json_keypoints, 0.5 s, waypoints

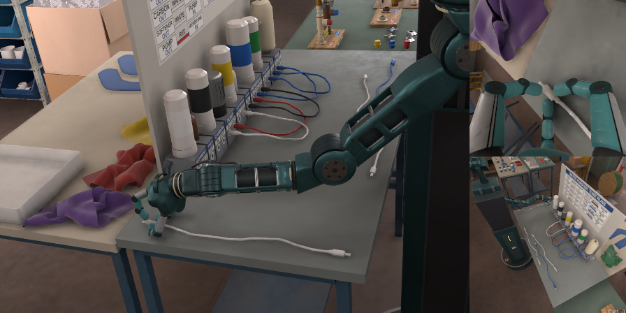R 248 -678 7, 0 -58 -82, 0 82 -58, 21, tips 0 -19 136, 16 9 136, -17 10 136. Base. Camera 1225 36 850, -78 -37 -50, -36 92 -12
{"arm": {"points": [248.0, -609.0, 105.4, 248.1, -695.2, 19.4, 248.2, -661.5, -4.4], "thumb": [0.0, -18.8, 136.5], "index": [16.4, 9.5, 135.5], "middle": [-16.6, 9.6, 135.7]}, "base": [0.0, 0.0, 0.000]}

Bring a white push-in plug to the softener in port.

{"arm": {"points": [247.7, -608.9, 100.3, 247.5, -691.0, 11.2, 247.6, -664.5, -7.3], "thumb": [0.0, -13.9, 136.5], "index": [12.5, 7.5, 136.9], "middle": [-12.6, 7.6, 137.1]}, "base": [0.2, 0.0, 0.000]}
